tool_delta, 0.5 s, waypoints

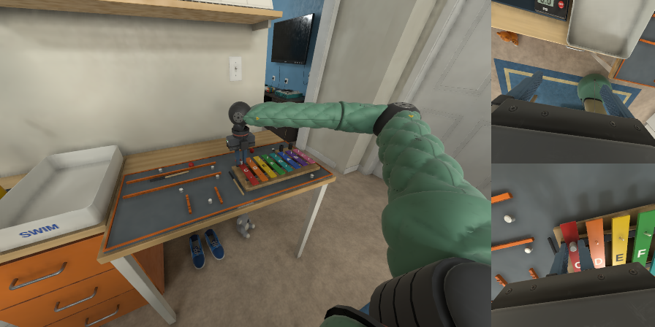R -19 398 609, 0 100 1, 91 0 40, 20. L -656 155 203, 0 100 0, 92 0 40, 110. Base. Head -24 34. Camera 1225, 0 56 83, 100 0 0

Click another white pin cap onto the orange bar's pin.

R498456475 L500500500500500500500 B500500500
